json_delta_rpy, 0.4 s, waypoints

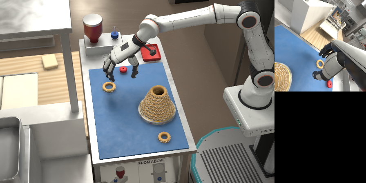R 726 -124 1058, 0 0 -100, 100 -4 0, 80, tips 21 16 177, 30 117 178, 6 117 178, -18 118 173, -39 121 155. Base. Camera 1013 1255 2384, -18 -68 -71, -97 24 1

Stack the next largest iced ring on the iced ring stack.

{"arm": {"position": {"x": 55.8, "y": -59.5, "z": -71.5}, "rotation": {"roll": 0.0, "pitch": -0.6, "yaw": 2.0}, "thumb": {"thumb_x": 0.1, "thumb_y": -0.4, "thumb_z": 0.2}, "index": {"index_x": 0.0, "index_y": -0.5, "index_z": 0.0}, "middle": {"middle_x": 0.0, "middle_y": -0.2, "middle_z": 0.5}, "ring": {"ring_x": 0.0, "ring_y": -0.2, "ring_z": 0.0}}, "base": {"forward": -0.2, "left": -0.1, "turn_left": 0.0}}
